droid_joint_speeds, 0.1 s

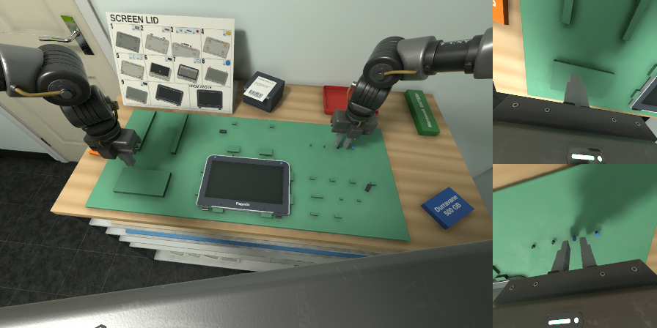R joints 96 42 -124 93 -60 3 -26, 526 -366 45, 0 0 -100, -23 -97 0, 20. L joints 103 32 -127 103 -58 4 -35, 512 273 84, 0 0 -100, -23 -97 0, 0. Torso joints 810. Base. Head -7 58. Camera 119 -9 631, 53 -7 -85, -13 -99 0

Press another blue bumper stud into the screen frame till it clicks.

[-0.06, -0.01, 0.00, -0.04, 0.04, -0.02, -0.02, 0.82, 0.00, 0.00, 0.00, 0.00, 0.00, 0.00, 0.00, 1.00, 0.000, 0.000, 0.000, 0.00, 0.00, 0.00]
